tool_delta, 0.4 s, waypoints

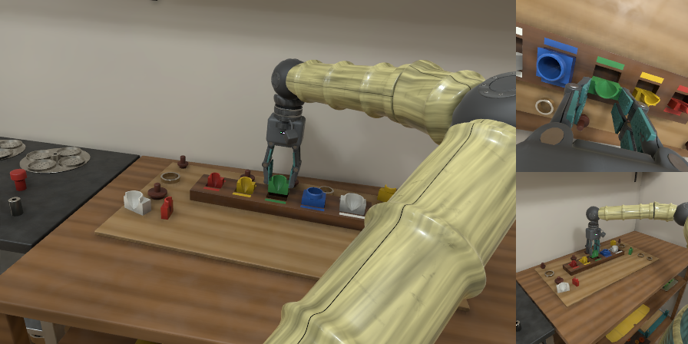R 83 380 810, 0 100 0, -98 0 22, 47. Base. Camera 461, 3 42 91, 100 -7 0

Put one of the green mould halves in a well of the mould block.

R499500507500501500494
